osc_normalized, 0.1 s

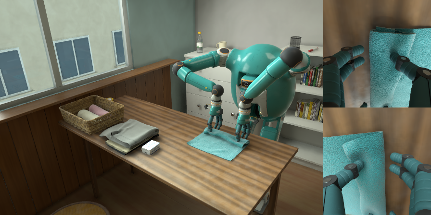R 396 -99 792, 10 -1 -99, -99 6 -10, 46, tips 0 -32 145, 12 31 147, -12 30 147. L 404 82 792, 9 0 -100, 99 -6 9, 45, tips 0 32 145, 12 -31 146, -12 -31 147. Base. Camera 1623 623 1557, -67 -62 -40, -66 75 -6

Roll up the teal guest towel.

[-0.002, -0.002, -0.026, 0.000, 0.000, 0.000, 0.28, 0.000, 0.000, 0.000, 0.000, 0.000, 0.000, 0.000, 0.000, 0.000, -0.001, 0.002, -0.021, 0.000, 0.000, 0.000, 0.28, 0.000, 0.000, 0.000, 0.000, 0.000, 0.000, 0.000, 0.000, 0.000, 0.000, 0.000, 0.000]
